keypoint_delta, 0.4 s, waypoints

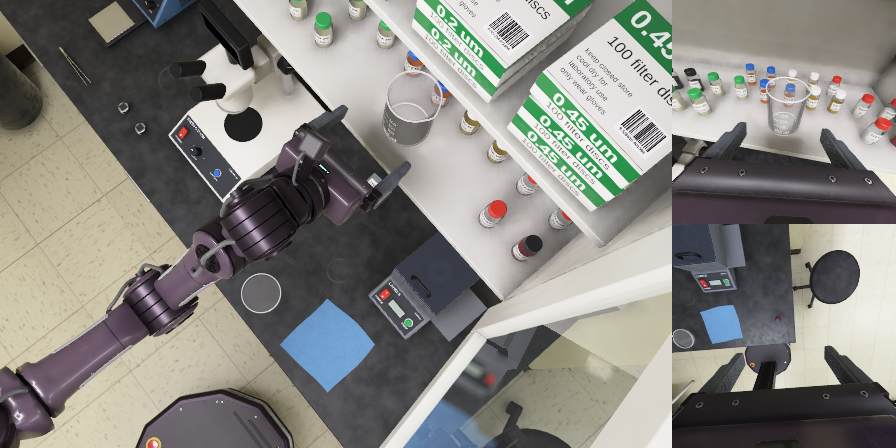R 172 1034 -128, 0 100 0, 64 0 -77, 110. L 45 758 298, 62 46 64, 72 0 -69, 102. Camera 1400, 0 97 24, 100 0 0

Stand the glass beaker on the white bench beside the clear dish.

R500500500500500500500500500 L570515569
